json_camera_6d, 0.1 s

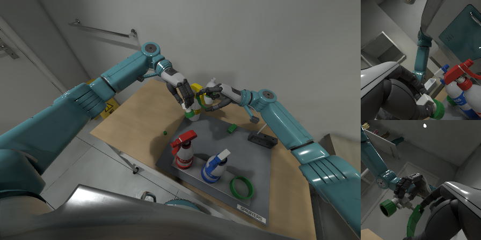R 95 -73 483, -84 31 45, -53 -67 -53, 46, tips 15 6 124, 15 89 125, 6 45 63. L 19 -58 439, 39 83 41, -57 -13 81, 14, tips 14 -29 124, 21 -60 124, 5 -56 126. Base. Camera 1397, 0 -62 -78
{"right": {"position": [0.095, -0.073, 0.483], "rotation": [-0.134, 0.678, -0.722, -0.525, -0.667, -0.529], "gripper": 0.046, "thumb": [0.015, 0.006, 0.124], "index": [0.015, 0.089, 0.125], "middle": [0.006, 0.045, 0.063]}, "left": {"position": [0.019, -0.058, 0.439], "rotation": [-0.720, 0.550, -0.423, -0.574, -0.130, 0.809], "gripper": 0.014, "thumb": [0.014, -0.029, 0.124], "index": [0.021, -0.060, 0.124], "middle": [0.005, -0.056, 0.126]}, "base": [0.000, 0.000, 0.000]}

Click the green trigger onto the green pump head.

{"right": {"position": [0.119, -0.069, 0.468], "rotation": [-0.025, 0.686, -0.727, -0.559, -0.613, -0.559], "gripper": 0.031, "thumb": [0.016, 0.019, 0.123], "index": [0.016, 0.077, 0.125], "middle": [0.006, 0.045, 0.063]}, "left": {"position": [0.032, -0.045, 0.431], "rotation": [-0.748, 0.577, -0.329, -0.522, -0.205, 0.828], "gripper": 0.000, "thumb": [0.012, -0.039, 0.121], "index": [0.021, -0.058, 0.123], "middle": [0.005, -0.049, 0.123]}, "base": [0.000, 0.000, 0.000]}
